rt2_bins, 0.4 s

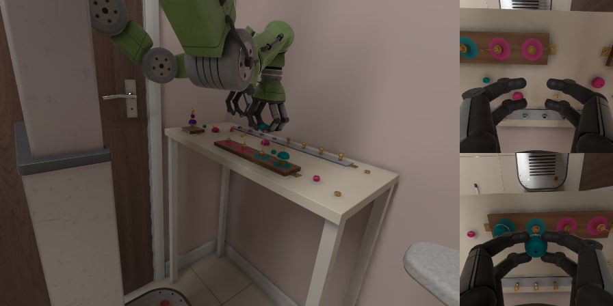R 384 -68 94, 0 1 -100, 1 100 1, 16, tips 19 -16 130, 18 15 131, -18 14 130, -18 -15 131. L 446 102 105, 0 0 -100, 1 100 0, 28, tips 18 22 130, 18 -22 130, -18 -22 131, -18 22 130. Base. Camera -159 -523 257, 63 70 -32, 76 -65 7

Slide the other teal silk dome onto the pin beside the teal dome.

0 128 128 118 128 128 128 254 128 128 128 128 128 128 128 128 128 128 128 128 128 128 128 128 128 128 197 128 128 128 128 128 128 128 128 128 128 128 128 128 128 128
